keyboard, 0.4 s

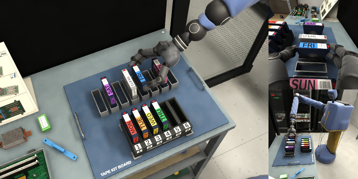R -9 798 589, -77 55 -33, -40 0 92, 95, tips 0 -60 177, 15 58 178, -15 58 178. Base. Camera 900, -4 84 55, 100 4 0

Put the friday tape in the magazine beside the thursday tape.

> d9 r66 s13 x15
